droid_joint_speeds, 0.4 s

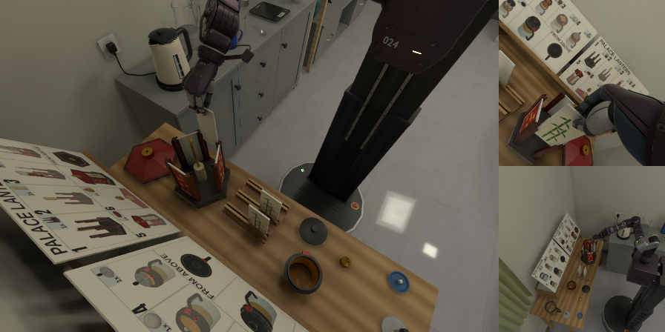R joints 105 78 -121 115 53 -39 47, 494 -307 295, 13 -1 -99, 98 16 13, 0, tips 12 32 104, 19 45 105, 5 44 105, -9 36 47, -18 35 43. Torso joints 831. Base. Camera 757 77 732, -41 -35 -84, -66 75 1

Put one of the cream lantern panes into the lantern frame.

[-0.47, -0.19, -0.09, -0.23, -0.77, 0.35, 0.67, 1.00, 0.000, 0.000, 0.000, 0.000, 0.000, 0.000, 0.000, 0.000, 0.000, 0.000, 0.000, 0.000, 0.000, 0.000, 0.000, 0.002, 0.000, 0.000, 0.000]
